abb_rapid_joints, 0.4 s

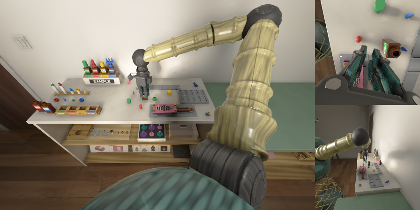R joints 145 61 28 121 -75 -70 11, 600 -382 101, 0 0 -100, 54 -84 0, 15. Torso joints 592. Base. Head -42 45. Camera 111 -56 592, 52 -47 -71, -67 -75 0
MoveAbsJ [145.2,61.5,28.3,121.3,-74.5,-70.0,11.2], vmax, fine, tool0;
g_MoveTo 15.3;
Set_torso [592.0];
Set_base [0.0,0.0,0.0];
Set_head [-41.7,45.3];

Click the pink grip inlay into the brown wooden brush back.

MoveAbsJ [139.5,53.5,30.3,107.7,-68.1,-67.5,26.5], vmax, fine, tool0;
g_MoveTo 34.4;
Set_base [0.1,0.0,0.0];
